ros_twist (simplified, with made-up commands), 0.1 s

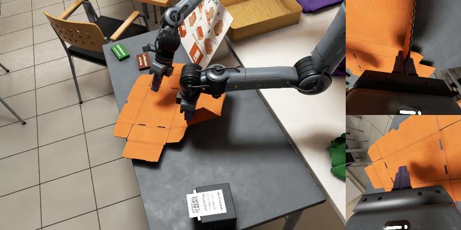R 617 -6 110, 40 23 -89, -46 -79 -41, 0. L 502 162 112, 11 -3 -99, 33 95 0, 6. Base. Camera 521 884 1052, 3 -62 -79, -99 9 -11

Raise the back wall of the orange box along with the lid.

right_twist: {linear: {x: 0.000, y: 0.000, z: 0.000}, angular: {x: 0.00, y: 0.00, z: 0.00}}
right_gripper: {position: 0.000}
left_twist: {linear: {x: -0.067, y: 0.003, z: 0.001}, angular: {x: 0.00, y: 0.00, z: 0.31}}
left_gripper: {position: 0.000}
cmd_vel: {linear: {x: 0.000, y: 0.000}, angular: {z: 0.00}}
